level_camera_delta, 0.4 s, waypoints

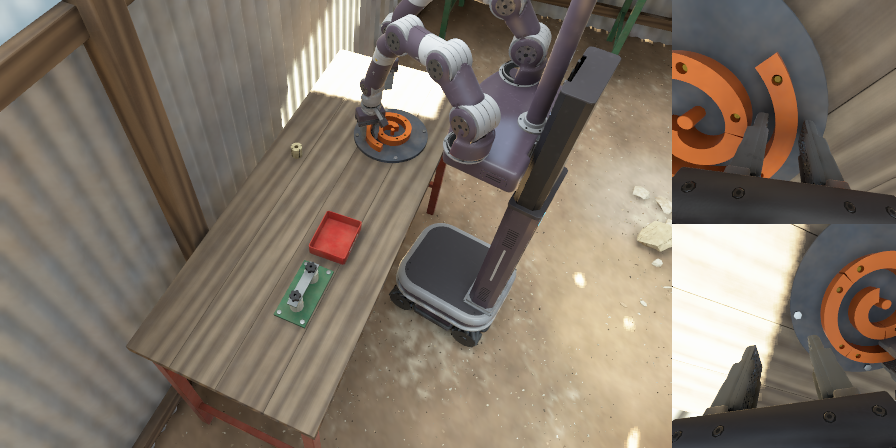R 176 1209 1497, -1 100 0, 12 0 -99, 50. L 110 1306 1319, 0 100 -1, -96 0 -27, 34. Base. Camera 2161, -1 81 58, 100 1 0

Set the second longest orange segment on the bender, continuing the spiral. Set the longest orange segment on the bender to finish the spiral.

R500500500 L499436497500500500500 B500500500
